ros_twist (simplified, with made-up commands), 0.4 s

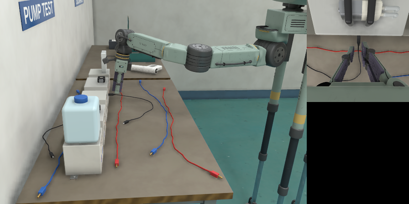R 889 -31 62, 17 2 -99, 14 -99 0, 20. Base. Camera 700 1271 512, 1 -93 -36, -100 -2 2

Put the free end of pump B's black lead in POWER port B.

twist: {linear: {x: -0.085, y: 0.150, z: 0.056}, angular: {x: -0.04, y: -0.06, z: 0.55}}
gripper: {position: 0.020}
cmd_vel: {linear: {x: 0.000, y: 0.000}, angular: {z: 0.000}}
